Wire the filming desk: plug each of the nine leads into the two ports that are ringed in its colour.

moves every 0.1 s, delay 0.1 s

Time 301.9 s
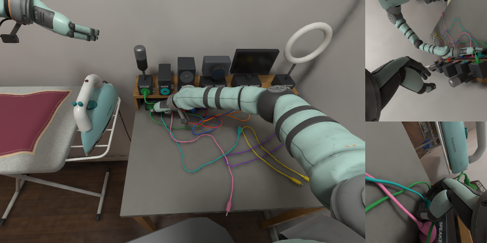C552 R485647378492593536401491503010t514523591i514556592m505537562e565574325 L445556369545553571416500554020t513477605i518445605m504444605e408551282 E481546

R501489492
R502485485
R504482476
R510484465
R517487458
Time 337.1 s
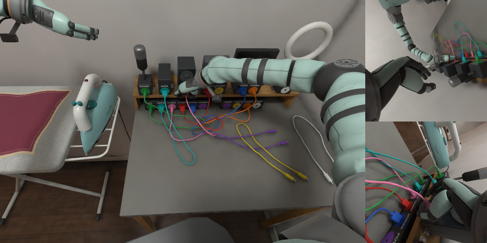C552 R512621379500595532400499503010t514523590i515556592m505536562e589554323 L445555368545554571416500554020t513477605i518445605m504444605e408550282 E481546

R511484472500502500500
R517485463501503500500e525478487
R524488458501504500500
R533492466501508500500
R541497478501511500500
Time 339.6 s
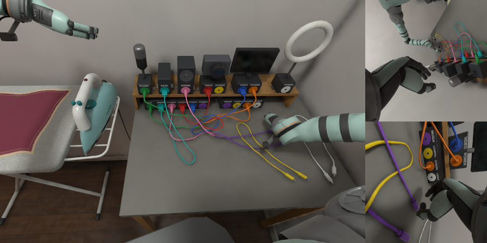C552 R601642358550585517479493598010t514523590i515556592m505536562e624553293 L445555368545554571416500554020t513477605i518445605m504444605e408550282 E481546

hold
hold
R499502500500501500500
R499507500
R499511500
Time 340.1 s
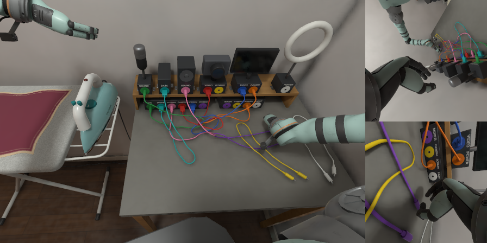C552 R601644358550585516480493598010t514523590i515556592m505536562e623555293 L445555368545554571416500554020t513477605i518445605m504444605e408550282 E481546

R499513499
R499510499
R499507499
hold
Rt501500501
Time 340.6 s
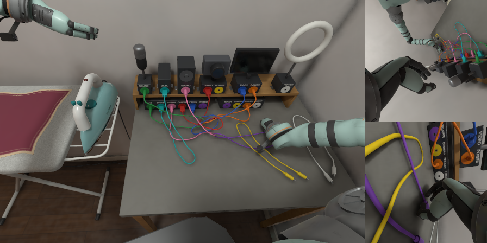C552 R601650358550585516480493598010t513524589i515556592m505536562e622559294 L445555369545553571416500554020t513477605i518445605m504444605e408550283 E481546

hold
hold
Rt501504501i500495500
hold
Ri500495500
Ri500495500
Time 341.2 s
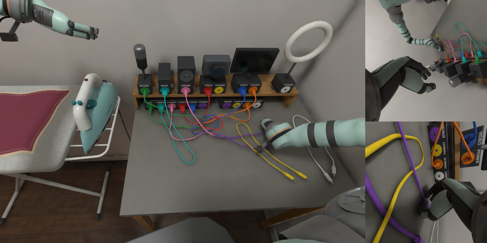C552 R601650358550585516480493598005t513527590i515552592m505536562e622559294 L445555369545553571416500554020t513477605i518445605m504444605e408550283 E481546

Rt501502500i500495500
Ri501495500
Rt501502500i501495500
Rt501503501i501495500
Rt501503501i501495500
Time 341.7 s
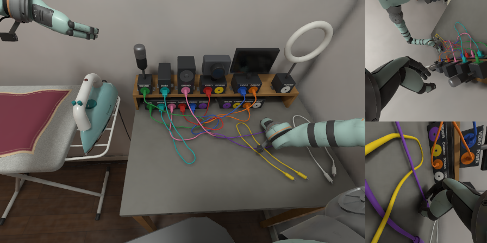C552 R601649358550585517480492598000t514530591i516546592m505536562e622559294 L445555369545553571416500554020t513477605i518445605m504444605e408550283 E481546

Rt501499500i500499500
Rt501501498i500498498m500500499
Rt501505497i501494497m500500497
R500499498t501506498
R500496498m500500497
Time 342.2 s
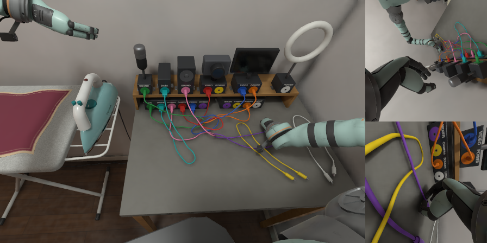C552 R601649358550585517480493598000t515530590i516546591m505536560e622559294 L445555369545554571416500554020t513477605i518445605m504444605e408550283 E481546

R500488498m500500497
R500478499t500505498
R499476498t500503499i500496498m500500497
R499480498i500497499
R499486499
